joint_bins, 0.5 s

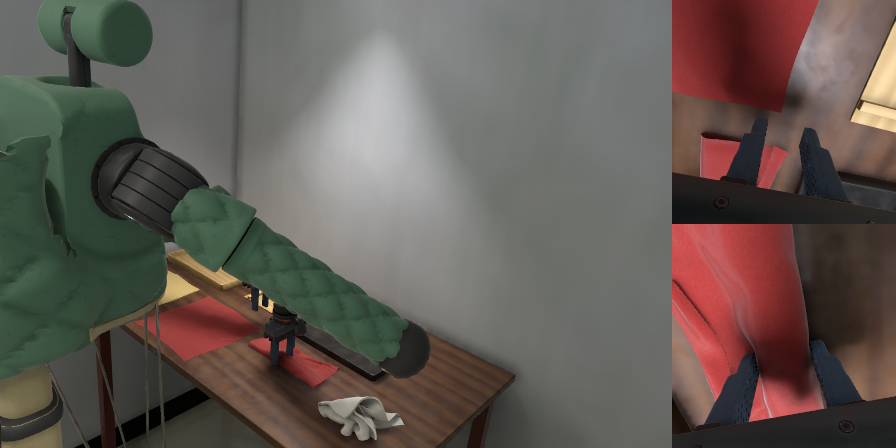R joints 49 40 -89 114 50 -80 -14, 547 -98 15, 0 0 -100, -100 -1 0, 48. L joints 40 35 -67 111 50 -94 -23, 613 78 81, 0 -1 -100, 100 2 0, 31. Torso joints 856. Base. Camera -443 -1088 957, 71 60 -35, 67 -74 9

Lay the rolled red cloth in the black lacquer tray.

128 128 128 128 128 128 128 97 128 128 128 128 128 128 128 71 128 128 128 128
